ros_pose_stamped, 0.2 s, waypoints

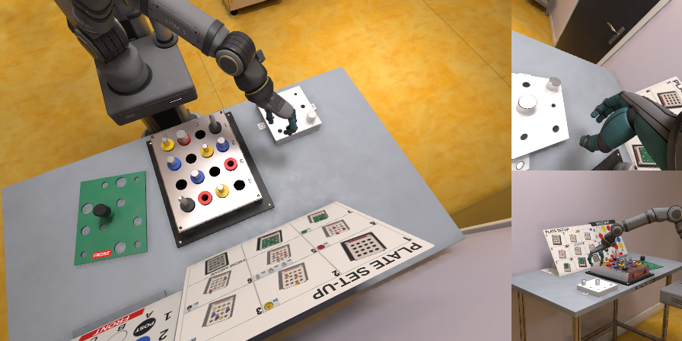R 483 346 101, 0 -1 -100, 79 61 -1, 34, tips 13 16 105, 18 62 106, 4 63 106. Base. Camera 786 160 660, -35 13 -93, 39 92 -1
pose: {position: {x: 0.4833, y: 0.3462, z: 0.1005}, orientation: {x: 0.443, y: 0.897, z: -0.004, w: 0.000}}
gripper: {position: 0.0339}
thumb: {thumb_x: 0.0127, thumb_y: 0.0160, thumb_z: 0.1048}
index: {index_x: 0.0182, index_y: 0.0622, index_z: 0.1056}
middle: {middle_x: 0.0038, middle_y: 0.0629, middle_z: 0.1056}
base: {forward: 0.0000, left: 0.0000, turn_left: 0.000}

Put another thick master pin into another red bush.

pose: {position: {x: 0.4328, y: 0.3965, z: 0.0928}, orientation: {x: 0.387, y: 0.922, z: 0.000, w: -0.001}}
gripper: {position: 0.0341}
thumb: {thumb_x: 0.0128, thumb_y: 0.0158, thumb_z: 0.1048}
index: {index_x: 0.0182, index_y: 0.0623, index_z: 0.1056}
middle: {middle_x: 0.0039, middle_y: 0.0630, middle_z: 0.1056}
base: {forward: 0.0001, left: -0.0002, turn_left: 0.000}
